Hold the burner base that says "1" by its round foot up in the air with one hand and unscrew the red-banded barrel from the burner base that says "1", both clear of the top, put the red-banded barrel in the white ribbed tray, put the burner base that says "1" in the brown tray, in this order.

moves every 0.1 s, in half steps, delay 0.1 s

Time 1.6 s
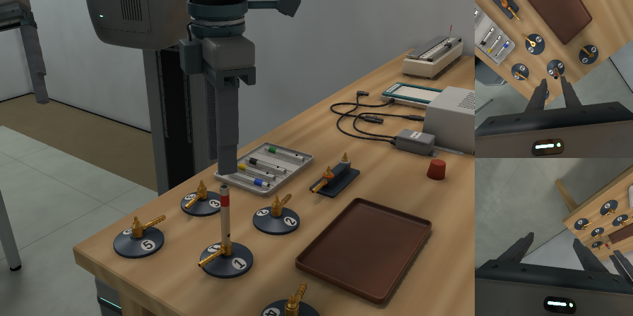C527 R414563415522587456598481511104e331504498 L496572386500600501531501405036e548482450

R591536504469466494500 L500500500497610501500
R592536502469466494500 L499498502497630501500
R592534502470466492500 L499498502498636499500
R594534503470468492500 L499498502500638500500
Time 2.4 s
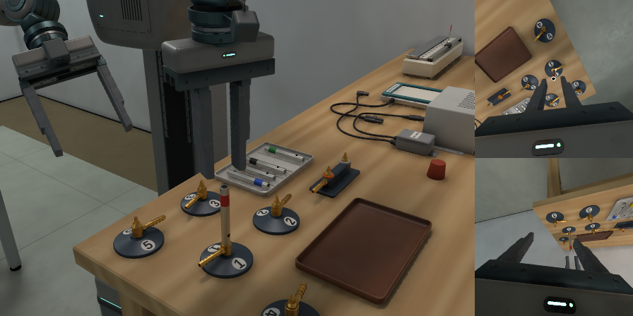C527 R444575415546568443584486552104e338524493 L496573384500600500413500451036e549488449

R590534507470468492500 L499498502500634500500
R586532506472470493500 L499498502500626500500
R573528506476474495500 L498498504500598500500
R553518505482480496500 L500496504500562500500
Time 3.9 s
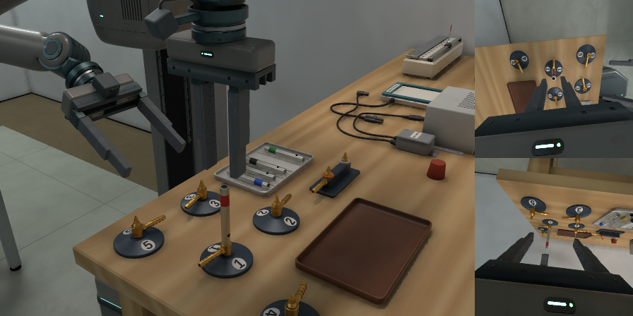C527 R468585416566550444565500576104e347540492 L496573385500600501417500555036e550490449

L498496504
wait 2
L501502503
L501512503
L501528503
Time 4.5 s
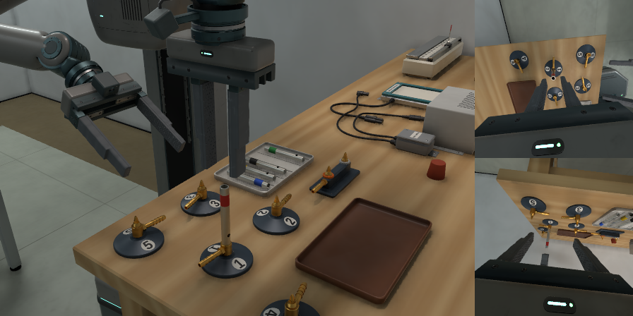C527 R467584416566550444565500576104e347540492 L496573385500600501417500555036e550490449

L498542504
L499552502497500501500
L499558502
L501560503
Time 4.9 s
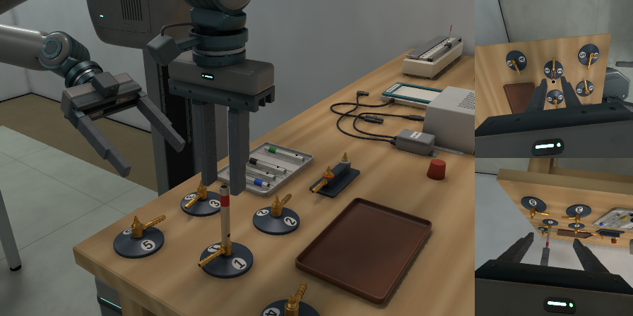C527 R467584416566550444565500576104e347540492 L496581385500600500417500555036e550492448

L501554503e493522488
L501542503e493522488
L499526502
L498512504
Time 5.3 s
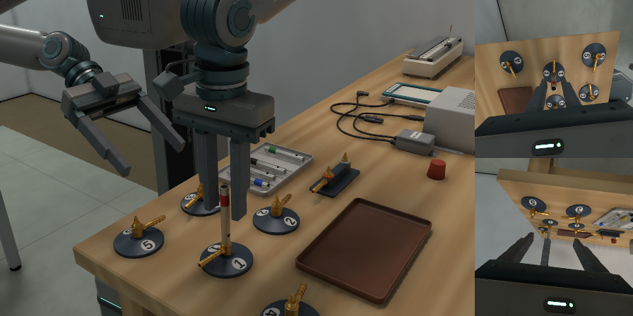C527 R467584416566550444565500576104e347540492 L496590385500600500417500555036e550496447

hold
hold
hold
L501496503500500500464
hold
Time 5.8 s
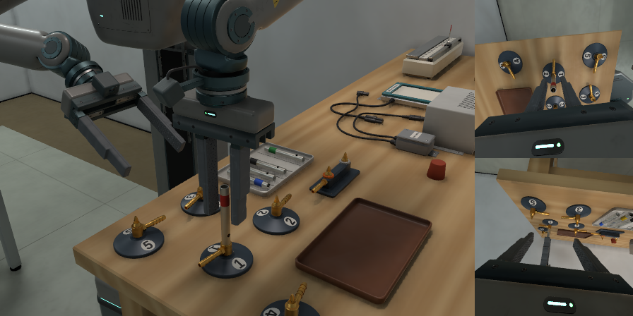C527 R467584416566550444565500576104e347540492 L496592385500600500417500555036e550497447

hold
hold
L498496504
L498486504500496500500
L495472506500490500500
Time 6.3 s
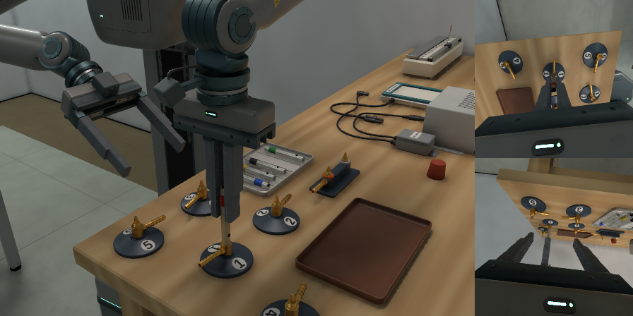C527 R467584416566550444565500576104e347540492 L496592385500600500417500555012e550497447

L491446509498482499500
L489426515498474499500
L483414523500466500500
L476418533500462500500
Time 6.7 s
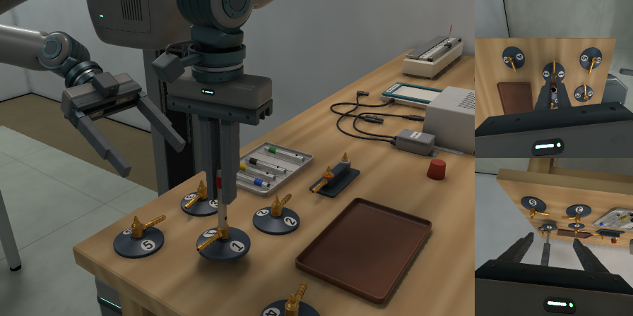C527 R467584416566550444565500576104e347540492 L495583386500600499411500545012e551494448

L461434545500458500500
L450450558500458500500
L440460569500456500500
L439466573502456501500
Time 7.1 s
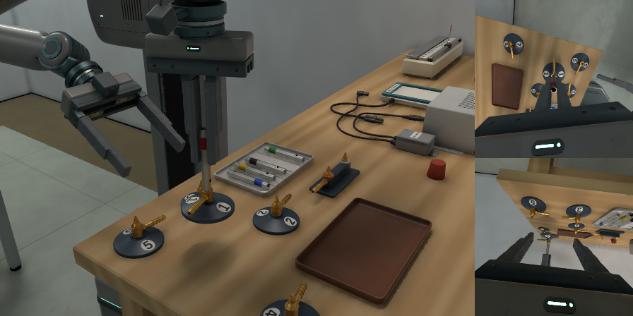C527 R467584416566550444565500576104e347540492 L488573394500600499402500522012e551489450

L439470573502458501500
L443472568502460501500
L454478554500470500500e481482493
L468484538500478500500
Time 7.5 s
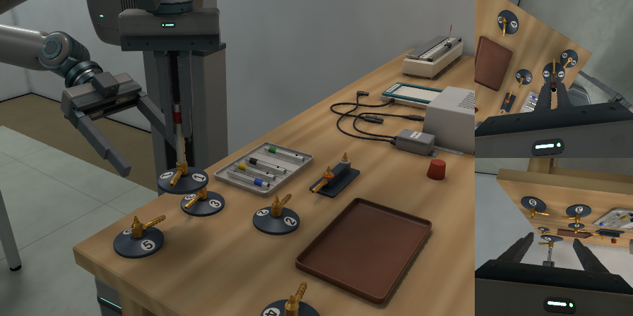C527 R467584416566550444565500576104e347540492 L478568406500600499400500497012e549484451

L483490523
L490492511500494500500
L495494506500498500500
hold
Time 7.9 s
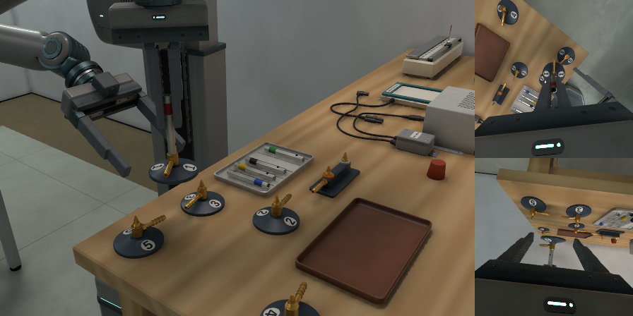C527 R467584416566550444565500576104e347540492 L475567409500600499401500489012e548482450

hold
hold
R504500500
R509500495
R519504489
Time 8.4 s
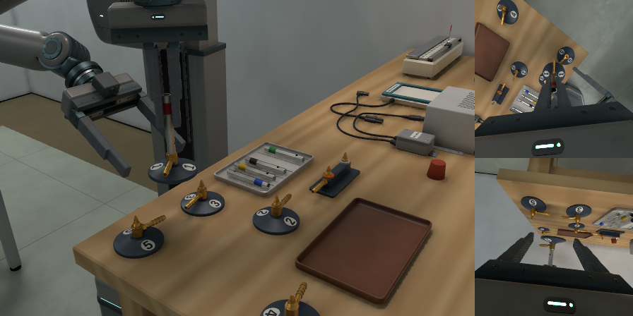C527 R468585415566550444565500576104e347540492 L475567409500600500401500489012e548482450

R526506483
R534508476
R535508473
R535508473
